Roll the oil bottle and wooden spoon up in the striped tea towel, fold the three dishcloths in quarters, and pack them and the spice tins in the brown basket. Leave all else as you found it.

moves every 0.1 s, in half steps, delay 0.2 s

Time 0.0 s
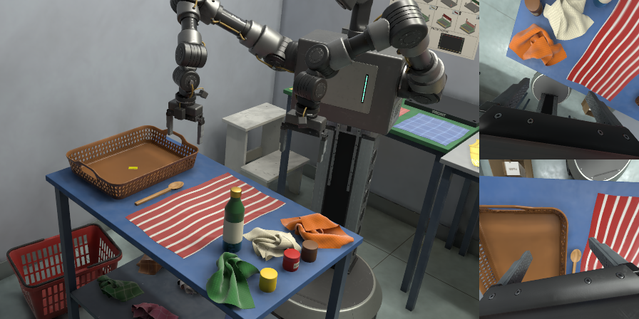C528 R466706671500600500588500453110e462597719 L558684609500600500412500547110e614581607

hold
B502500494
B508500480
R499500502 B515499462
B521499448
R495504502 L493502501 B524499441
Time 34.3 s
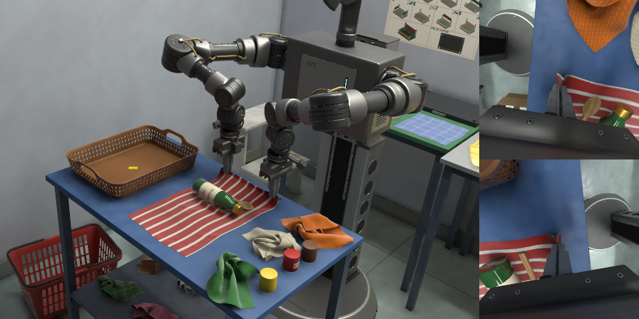C528 R504730662500600500569500573002e457637690 L542730625500600500431500427002e567634578

R486472483 L486472483
R484472483 L484470483
R483472484e505460503 L484470483
R483472484e509450500 L486472483
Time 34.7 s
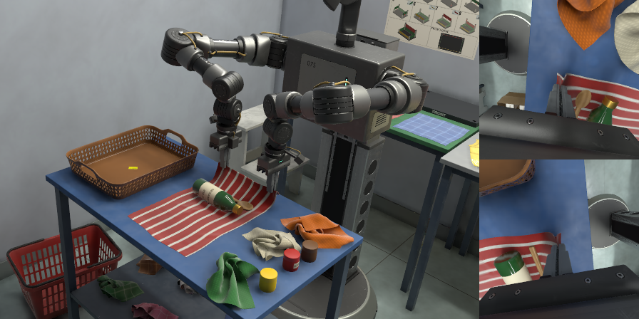C528 R501724659500600501569499573002e457631692 L539724623500600500431500427002e569629577

R486472483e504458505 L486472483
R484472483 L484472483
R480476478501500498500 L480478478501500498500
R473482474505500496500 L474482472505500496500
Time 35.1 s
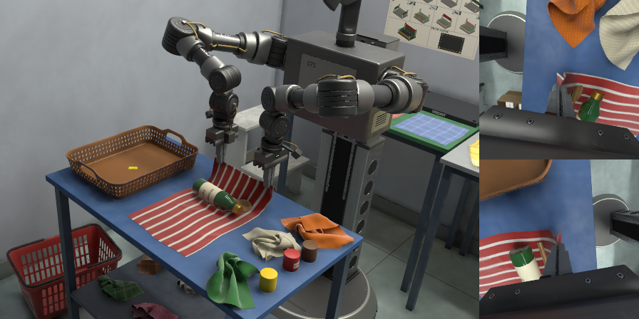C528 R498718655500600501569499573002e458623692 L536718619500600500431500427002e571624576

R472484471506500494500 L472484471507500495500
R473486470506500494500 L472486471507500495500
R472486471506500497500 L473486470506500494500
R472484471506500497500 L473484470506500494500
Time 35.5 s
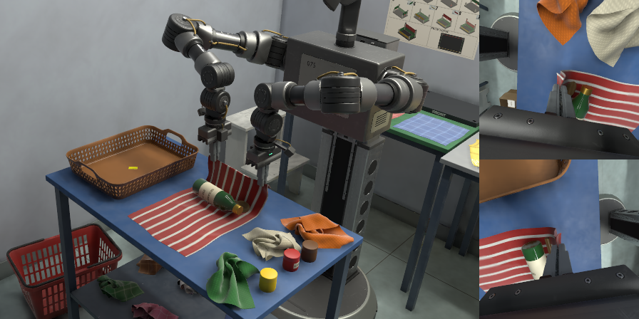C528 R492714650504600504568495573002e458620693 L531713613503600504431505428002e572621575

R472484471505500496500 L472484471505500496500
R474486472506500494500 L474486472505500496500
R476496473507500495500 L476496473506500494500
R477506476507500495500 L479506475506500494500
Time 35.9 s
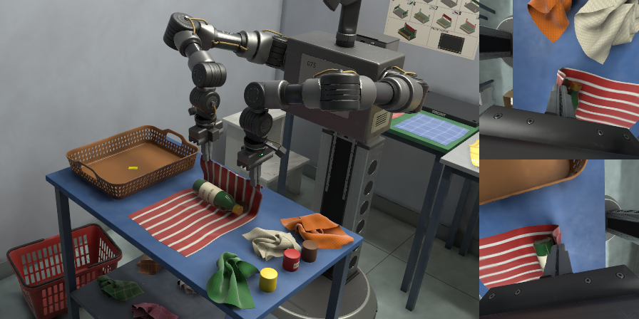C528 R486710643508599508568489572002e460618691 L525710607507599508432511428002e572620576

R480512478506500494500 L480512478506500494500
R480512478506500494500e512508473 L478512477506500494500
R480512478507500495500e517502468 L478512477506500494500
R480512478507500495500 L479512480506500494500
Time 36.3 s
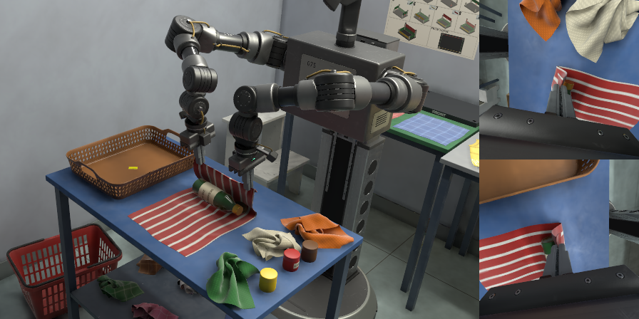C528 R481711638513598513567482572002e462620686 L520711602512598513432518429002e569621579

R480512478506500494500 L480512478506500492500
R480512478506500494500 L480514478508500493500
R483518482507500495500 L483518482507500495500
R487522486508500493500 L487522486506500494500
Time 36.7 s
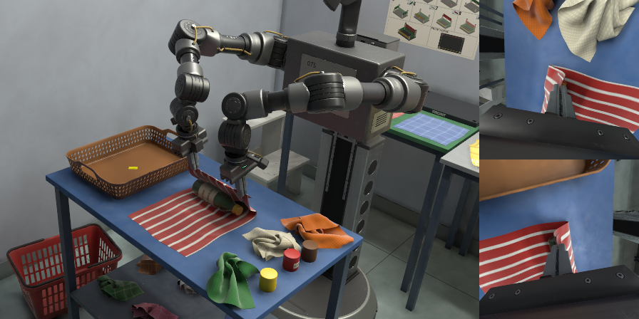C528 R477714633517597518566475571002e465621679 L515714597517597518433525430002e563625584

R489522487508500493500 L489524487506500492500
R489524487508500493500 L489524487506500492500
R488526489508500493500 L488524489508500493500e472536548
R488522489507500495500 L489520492507500495500e483524532
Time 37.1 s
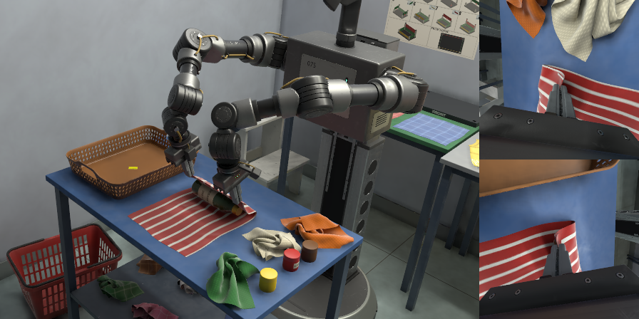C528 R474719630522595524565468569002e470626671 L512719594522595523435532431002e557631593

R493512492504500497500 L494512494504500497500e495510513
R499504497 Le499504502
hold
hold
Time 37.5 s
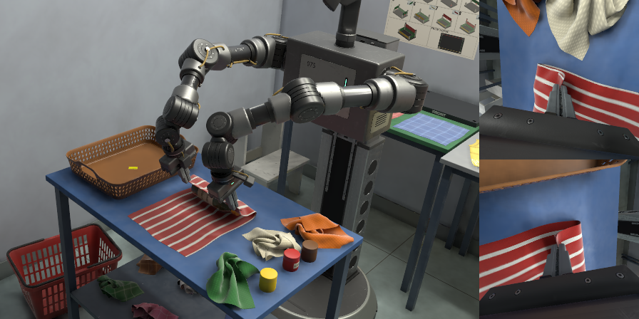C528 R472722628526593527564463567002e476631663 L510722592525593527436537433002e553636600

L502500501501500498500
R500500500501500498500
L500500500
hold
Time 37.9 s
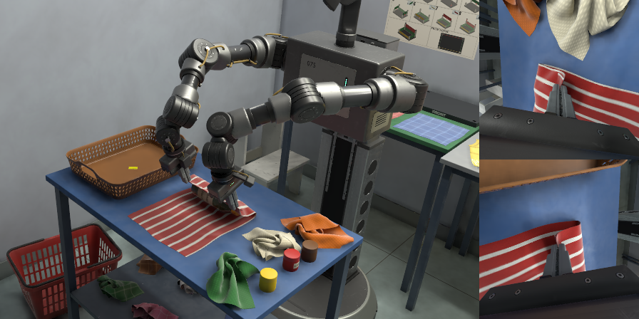C528 R472722628526593527564463568002e476631663 L510722592526593528436538433002e553637600

R500500500500500500532 L500500500500500500532
hold
R501502498 L501502498499500502500
R499504497
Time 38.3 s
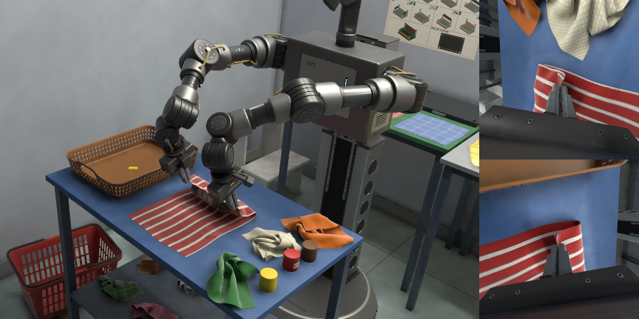C528 R472722628526593527563462568009e476632662 L510722592526593528436538433010e552637601

R497500496499500502500 L499498497499500502500
R494490494494500506500 L493488492493500505500
R490480490487500511500 L491480488488500509500
R487474486486500513500 L489474487487500511500
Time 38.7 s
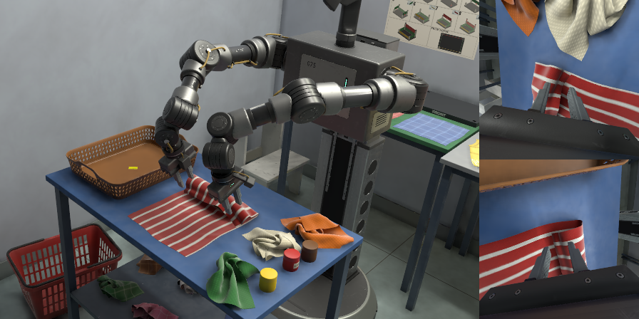C528 R471723627525593527564463568034e477632662 L510722591524593527436536432034e553637600

R488472484486500513500 L489474487486500513500
R488474484486500513500 L487476486486500513500
R491480488488500509500 L489478487488500509500
R494488494493500505500 L494486494493500505500
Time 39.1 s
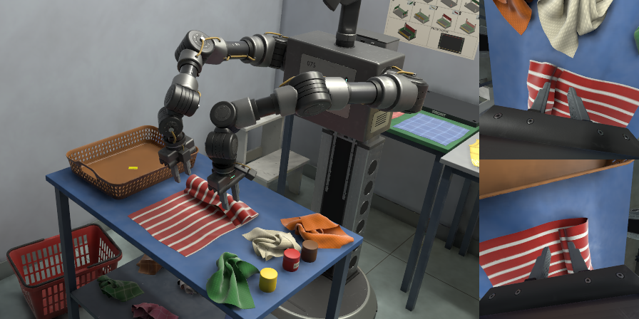C528 R469717624516597517567476571034e472627668 L507717589516597517433523429034e556630595

hold
hold
R501500498
hold
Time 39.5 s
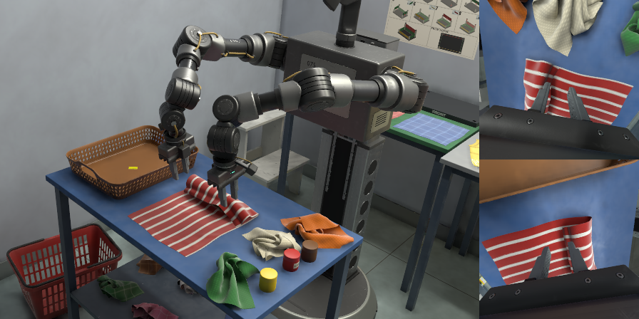C528 R467715623513598513567482572034e470624671 L506715587512598512432517428034e558626593

hold
hold
R507498504494488506536 L511492492498508504500
R512496507491478513500 L525484484497518505500
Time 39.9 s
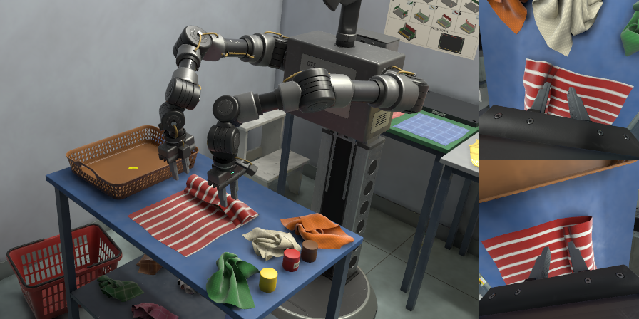C528 R467715623513598513567482572034e470624671 L506715587512598512432518428034e558626593

R517492507487474516500 L532478479498524508500
R520492506487472516500 L530480482499524506500
R517494507488472514500 L528482481497522505500
R515496506488474514500 L527482480497522505500
